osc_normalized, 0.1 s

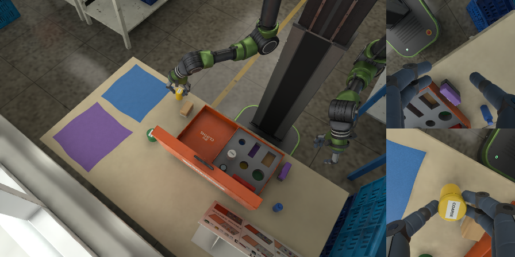R 370 -426 870, 0 0 -100, -53 85 0, 30, tips 0 -23 145, 12 24 146, -12 23 146. L 290 271 951, 0 0 -100, 65 76 0, 55, tips 0 37 146, 12 -35 146, -12 -35 147. Base. Camera 949 88 1964, -37 -27 -89, -60 80 1

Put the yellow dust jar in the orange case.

[0.008, 0.029, 0.077, -0.001, 0.000, 0.020, 0.76, 0.000, 0.000, 0.000, 0.000, 0.000, 0.000, 0.000, 0.000, 0.000, 0.000, 0.000, 0.000, 0.000, 0.000, 0.000, 0.12, 0.000, 0.000, 0.000, 0.000, 0.000, 0.000, 0.000, 0.000, 0.000, 0.000, 0.000, 0.000]
